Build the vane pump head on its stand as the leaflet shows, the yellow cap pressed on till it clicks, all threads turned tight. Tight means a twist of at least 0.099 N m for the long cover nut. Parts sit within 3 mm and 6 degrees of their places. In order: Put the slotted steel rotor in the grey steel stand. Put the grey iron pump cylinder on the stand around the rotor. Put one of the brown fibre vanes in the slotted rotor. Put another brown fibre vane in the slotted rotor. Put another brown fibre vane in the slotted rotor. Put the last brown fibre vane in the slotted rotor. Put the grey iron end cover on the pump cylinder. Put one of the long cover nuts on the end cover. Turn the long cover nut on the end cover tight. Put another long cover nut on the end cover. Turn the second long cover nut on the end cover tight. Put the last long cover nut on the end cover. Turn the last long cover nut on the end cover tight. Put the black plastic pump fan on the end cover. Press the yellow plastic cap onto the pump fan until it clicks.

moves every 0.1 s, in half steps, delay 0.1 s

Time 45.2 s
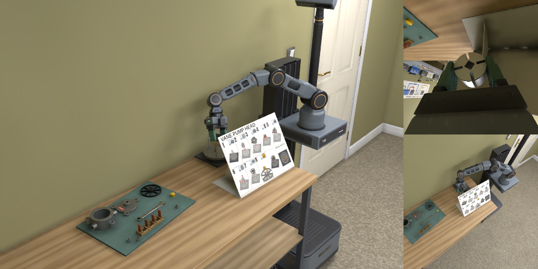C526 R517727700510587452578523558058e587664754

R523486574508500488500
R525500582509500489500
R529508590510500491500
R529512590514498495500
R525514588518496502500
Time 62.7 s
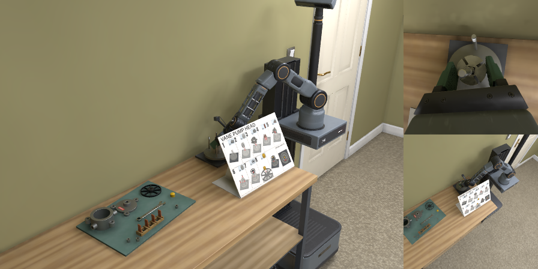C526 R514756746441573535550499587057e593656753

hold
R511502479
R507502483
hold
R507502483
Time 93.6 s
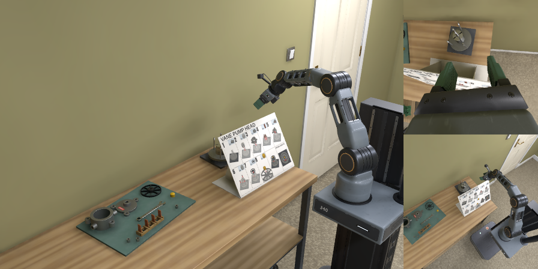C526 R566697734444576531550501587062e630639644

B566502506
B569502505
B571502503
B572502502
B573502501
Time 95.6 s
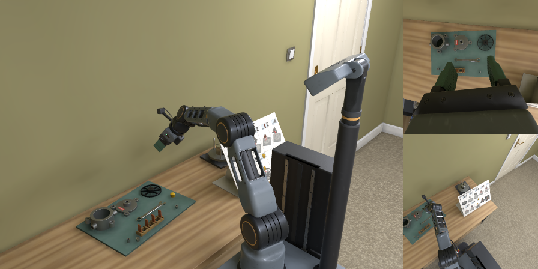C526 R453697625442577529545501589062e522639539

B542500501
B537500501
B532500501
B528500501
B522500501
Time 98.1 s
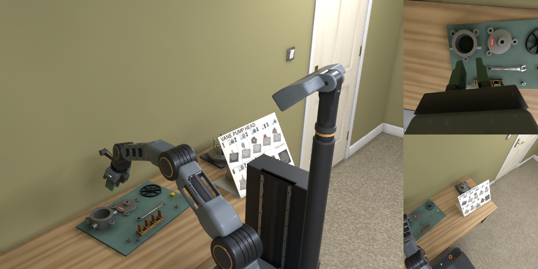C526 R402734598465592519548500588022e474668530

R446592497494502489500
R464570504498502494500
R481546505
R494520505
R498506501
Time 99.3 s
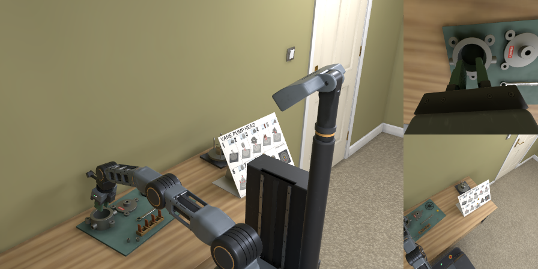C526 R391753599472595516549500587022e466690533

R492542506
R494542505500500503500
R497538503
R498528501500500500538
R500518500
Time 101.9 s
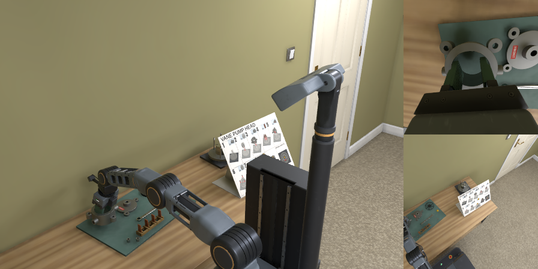C526 R393758598471594516549500587037e466690533

hold
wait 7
R508472494
R515448487500496500500
R523420478501486502500
R533408471501476502500
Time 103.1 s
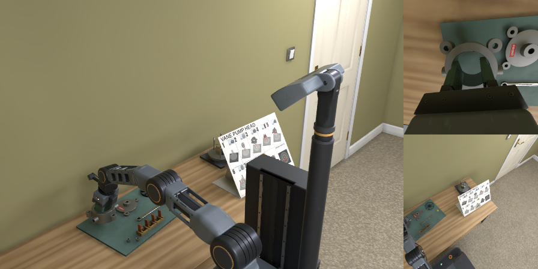C526 R394754597471595516548500588037e467684532

R539404466500460500500
R542408463500446500500
R544414462500434500500
R545416463502428499500
R546416462502426499500
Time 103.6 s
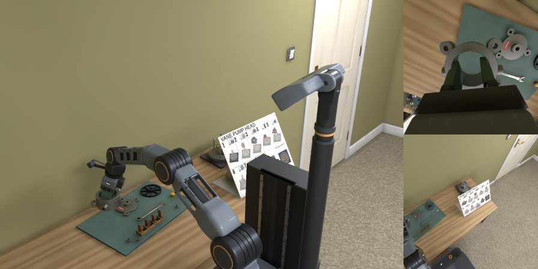C526 R404730588467594500502500600037e478659527

R546416462500424500500
R546418462500424500500
R546418462500426500500
R548418461500426500500
R549416462500424500500
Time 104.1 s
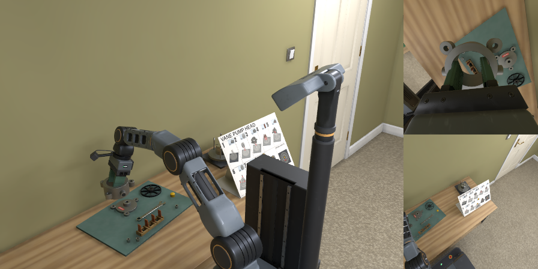C526 R416710578475594479437500577037e485651523

R549418465500426500500
R546424468500432500500
R535440474500446500500
R524456483500462500500
R512474490
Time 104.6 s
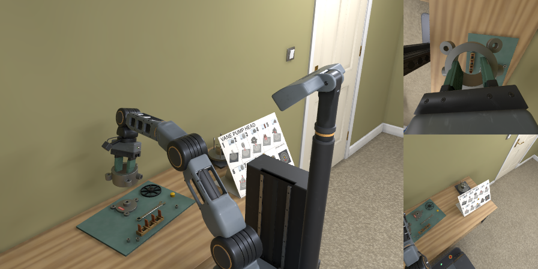C526 R427693570489595469405500531037e487647521

R506486495500494500500
R503492497
hold
hold
hold
hold
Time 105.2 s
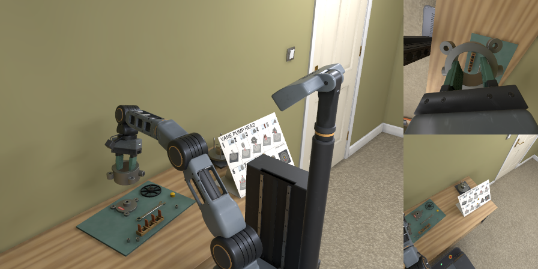C526 R428691569492595469403500523037e487646520

hold
hold
hold
hold
hold
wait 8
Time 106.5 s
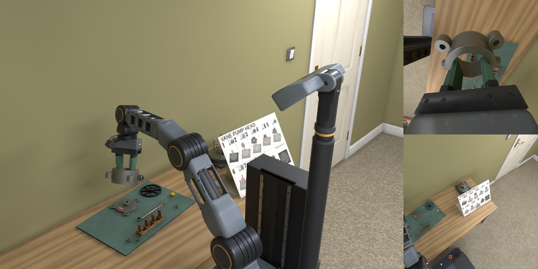C526 R428691569492595469403500523039e487646520

hold
hold
R502490499497500500500
hold
hold
hold
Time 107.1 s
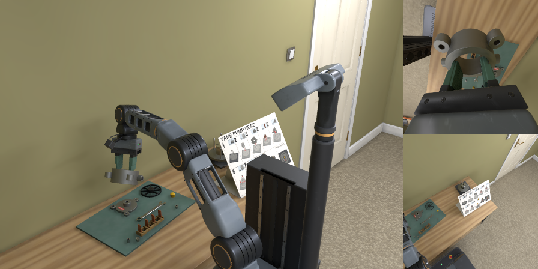C526 R428691569493595469403500523039e487647520

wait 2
B499500500
B496500499
R503492500 B490500499
B485500499
B479500499
B474500499
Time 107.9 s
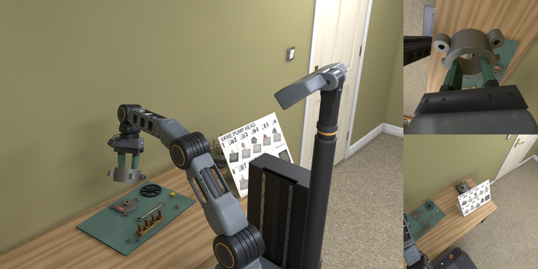C526 R432691573493595469403500523039e492647525

B469500499
B464500498
B459500498
B455500498
B450500498
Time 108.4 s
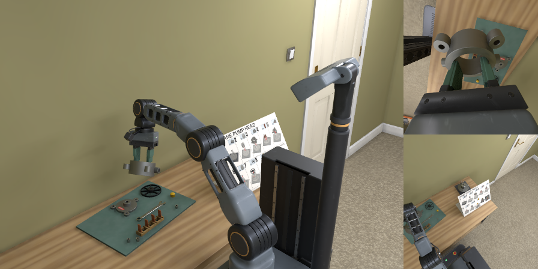C526 R444691585493595469403500524039e502647536

B446500497
B443500497
B439500496
B436500496
B433500497
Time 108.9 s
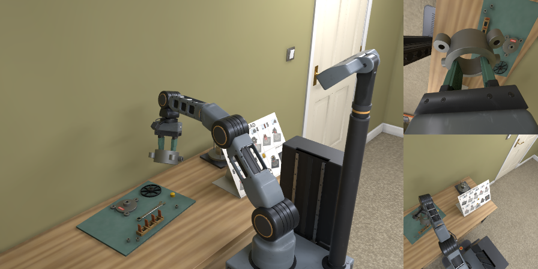C526 R465691607492595469403500525039e524647557

B431500497
B429500496
B428501496
B426501496
B425500498
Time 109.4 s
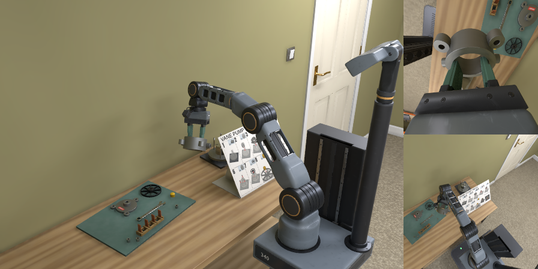C526 R493691635492595469403500526039e551647584

B425500499
B426500497
B426500496
B426500496
B428501496
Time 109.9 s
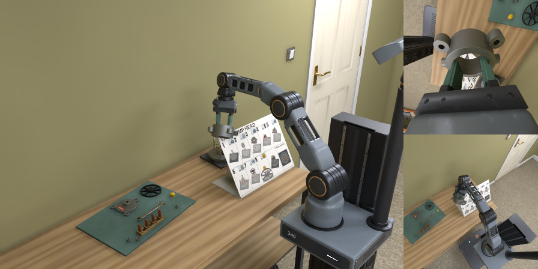C526 R526691667492595469404500527039e586647618

B430501496
B432500498
R500490497499500501500 B433500499
B436500497
B440500496
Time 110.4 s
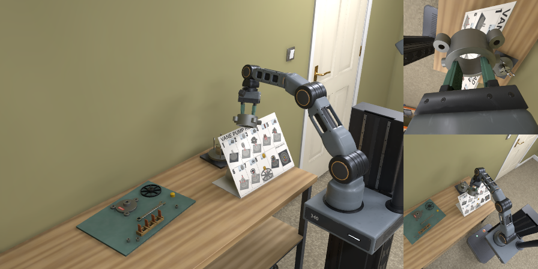C526 R555691693491595469404500528039e614647644

B444500497
B447500497
B451500497
B455500498
B460500498
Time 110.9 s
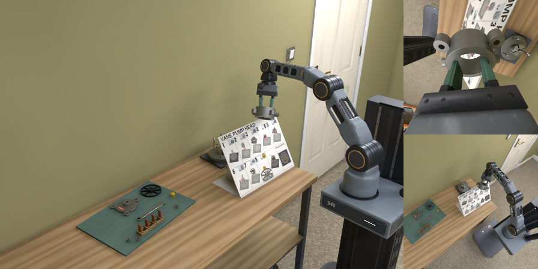C526 R575691712491595469404500529039e631647660

B465500498
B470500498
B475500499
B480500499
B486500500
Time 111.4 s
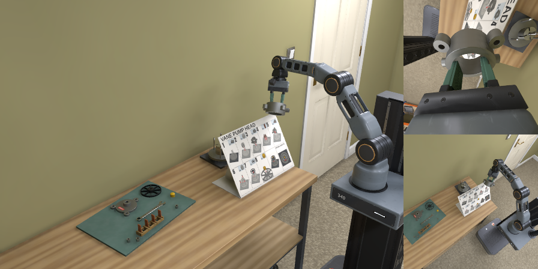C526 R590691725490595469405500530039e645647672

B491500500
hold
B499500501
B499500504
B497500507
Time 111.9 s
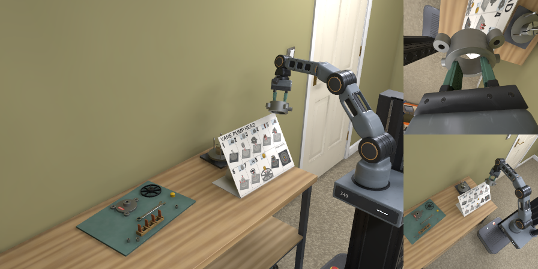C526 R593691728490595469405500530039e648647675

B496500509
B495500511
B494500513
B493500514
B492500515
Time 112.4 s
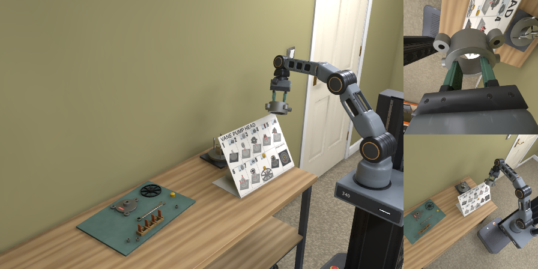C526 R591691726491595469404500527039e649647675

B492500516
B492500517
B491500517
B491500517
B492500517
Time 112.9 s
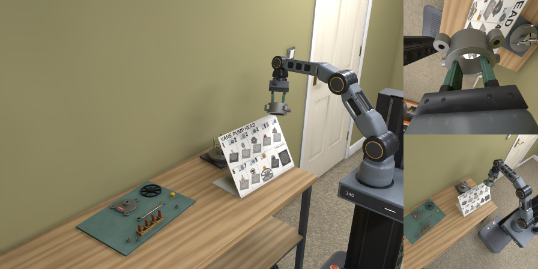C526 R590691723493595469402500521039e650647675

B492500516
B493500515
B493500513
B494500511
B495500509
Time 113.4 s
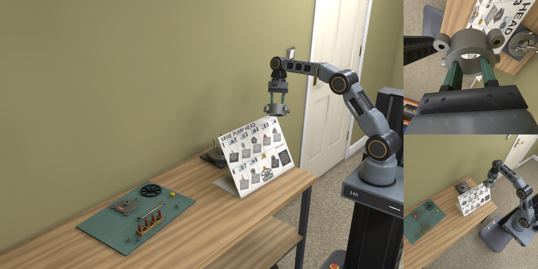C526 R588691720495595468401500515039e651647676

B497500507
B498500504
hold
B499500501
B498500503
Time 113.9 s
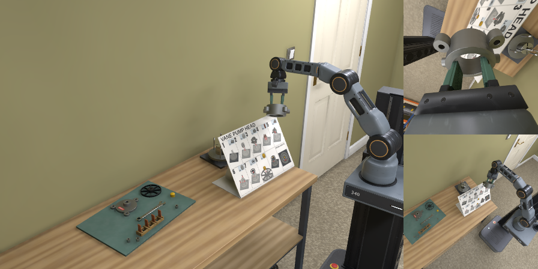C526 R588691719496595468401500513039e652647676

B497500506
B496500508
B495500511
B494500513
B493500514
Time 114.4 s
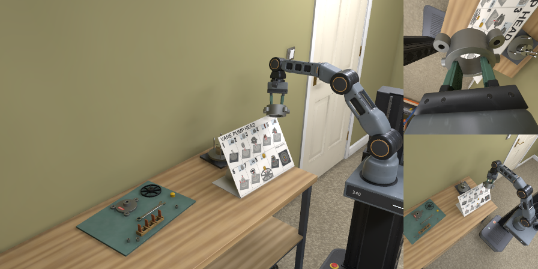C526 R587691717497595468401500511039e652647676

B492500515
B492500516
B492500517
B491500517
B491500517
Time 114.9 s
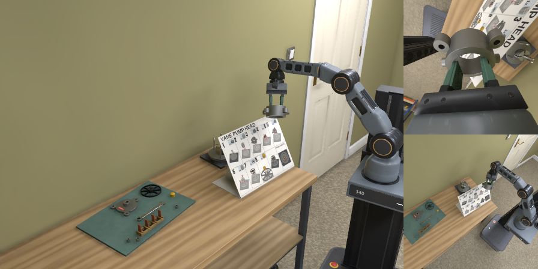C526 R586691714498595468400500505039e653647677

B492500517
B493500515
B493500514
B494500512
B495500510
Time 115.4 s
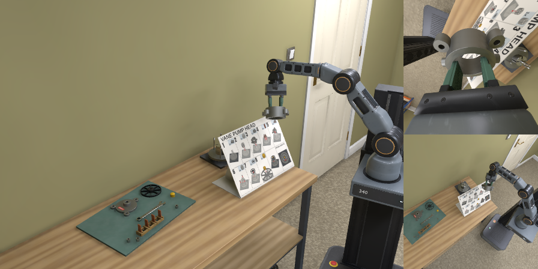C526 R585691710500595468400500498039e655647678

B496500507
B497500505
hold
hold
B499500502
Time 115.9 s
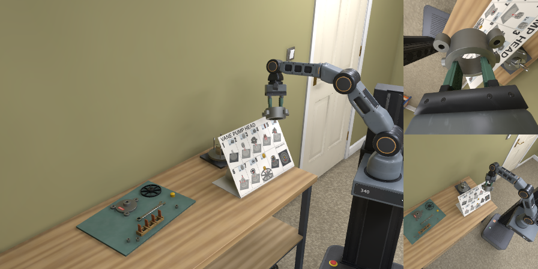C526 R585691709501595468400500496039e655647678

B498500505
B496500508
B495500510
B494500512
B493500514
